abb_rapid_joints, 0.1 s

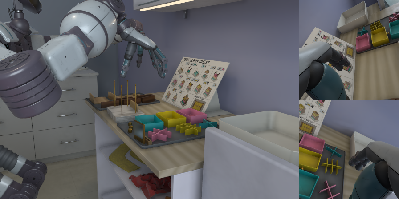R joints 110 60 -51 129 -114 97 -122, 653 -234 257, 0 0 -100, 100 0 0, 119, tips 21 -14 152, 33 129 154, 9 130 155. L joints 129 68 -81 102 105 -64 -18, 749 315 228, 3 -4 -100, -63 78 -5, 119, tips 22 14 152, 33 -129 154, 9 -130 154. Torso joints 291. Base. Camera 529 -1208 388, 15 96 -23, 99 -15 0
T_ROB_R: MoveAbsJ [110.3,60.2,-51.3,128.7,-113.9,97.3,-121.6], vmax, fine, tool0;
T_ROB_R: g_MoveTo 119.0;
T_ROB_R: Set_thumb [21.3,-13.6,151.9];
T_ROB_R: Set_index [33.3,129.4,153.7];
T_ROB_R: Set_middle [8.9,130.2,154.5];
T_ROB_L: MoveAbsJ [128.6,67.8,-80.8,101.7,105.5,-63.5,-18.4], vmax, fine, tool0;
T_ROB_L: g_MoveTo 119.0;
T_ROB_L: Set_thumb [21.5,13.7,151.9];
T_ROB_L: Set_index [33.4,-129.4,153.7];
T_ROB_L: Set_middle [9.0,-130.1,154.5];
Set_torso [291.2];
Set_base [0.0,0.0,0.0];

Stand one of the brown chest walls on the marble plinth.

T_ROB_R: Set_thumb [21.3,-12.1,152.4];
T_ROB_R: Set_index [33.3,125.9,154.7];
T_ROB_R: Set_middle [8.9,128.2,154.5];
T_ROB_L: MoveAbsJ [128.5,67.9,-80.8,101.9,105.4,-63.4,-18.4], vmax, fine, tool0;
T_ROB_L: Set_thumb [21.5,12.2,152.4];
T_ROB_L: Set_index [33.4,-125.9,154.7];
T_ROB_L: Set_middle [9.0,-128.1,154.5];
Set_base [0.0,-0.1,0.0];
